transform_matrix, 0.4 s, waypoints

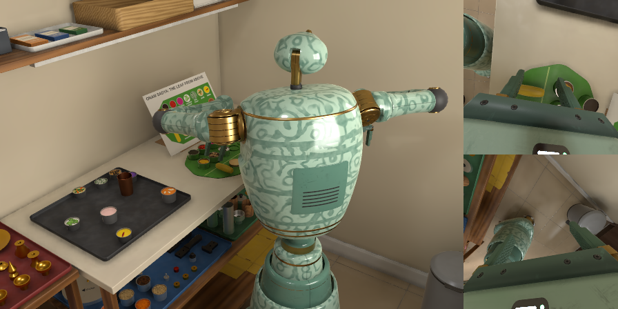R 339 -389 92, 0 0 -100, 0 -100 0, 110. L 419 212 96, -22 30 -93, 80 60 1, 64. Base. Camera -1212 535 994, 85 -21 -47, -25 -97 -3
right matrix: 1.000 0.000 -0.004 0.339 0.000 -1.000 0.002 -0.389 -0.004 -0.002 -1.000 0.092; gripper: 0.110
left matrix: -0.555 0.803 -0.218 0.419 0.743 0.596 0.303 0.212 0.373 0.007 -0.928 0.096; gripper: 0.064
base: 0.000 0.000 0.000

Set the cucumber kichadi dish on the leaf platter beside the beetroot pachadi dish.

right matrix: 1.000 0.000 -0.004 0.339 0.000 -1.000 0.001 -0.389 -0.004 -0.001 -1.000 0.092
left matrix: -0.375 0.912 -0.166 0.353 0.833 0.411 0.372 0.350 0.407 0.001 -0.913 0.096
